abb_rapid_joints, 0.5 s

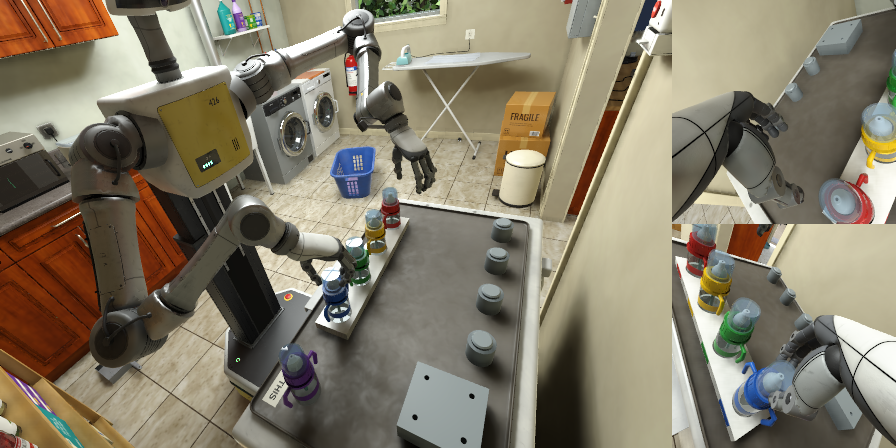R joints 25 37 -31 132 39 -86 22, 538 -138 161, 2 2 -100, 77 64 2, 38, tips 14 24 134, 26 79 135, 6 79 135, -11 72 131. L joints 85 76 -106 127 41 -36 68, 594 225 207, 0 0 -100, -88 48 0, 79, tips 11 -4 134, 25 -98 135, 7 -99 135, -12 -99 132. Torso joints 826. Base. Camera 853 -501 658, -48 64 -60, 86 49 -16
T_ROB_R: MoveAbsJ [25.0,37.1,-31.3,132.5,39.1,-85.6,21.7], vmax, fine, tool0;
T_ROB_R: g_MoveTo 38.4;
T_ROB_R: Set_thumb [14.3,24.3,133.5];
T_ROB_R: Set_index [25.8,78.9,135.4];
T_ROB_R: Set_middle [6.2,78.9,135.2];
T_ROB_R: Set_ring [-11.3,72.3,130.8];
T_ROB_L: MoveAbsJ [84.9,76.3,-106.0,127.2,41.3,-36.1,67.6], vmax, fine, tool0;
T_ROB_L: g_MoveTo 78.8;
T_ROB_L: Set_thumb [10.9,-3.6,133.5];
T_ROB_L: Set_index [25.3,-98.5,135.3];
T_ROB_L: Set_middle [6.8,-98.6,135.4];
T_ROB_L: Set_ring [-11.8,-99.1,131.8];
Set_torso [825.8];
Set_base [0.0,0.0,0.0];

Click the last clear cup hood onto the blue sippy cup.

T_ROB_R: MoveAbsJ [24.6,37.3,-31.2,132.6,39.2,-85.4,21.5], vmax, fine, tool0;
T_ROB_R: g_MoveTo 23.4;
T_ROB_R: Set_thumb [19.3,67.4,115.6];
T_ROB_R: Set_index [22.2,51.1,126.5];
T_ROB_R: Set_middle [6.2,63.0,130.0];
T_ROB_L: g_MoveTo 79.2;
T_ROB_L: Set_thumb [11.0,-3.2,133.5];
T_ROB_L: Set_index [25.3,-99.1,135.2];
T_ROB_L: Set_middle [6.8,-98.8,135.4];
T_ROB_L: Set_ring [-11.8,-99.2,131.8];
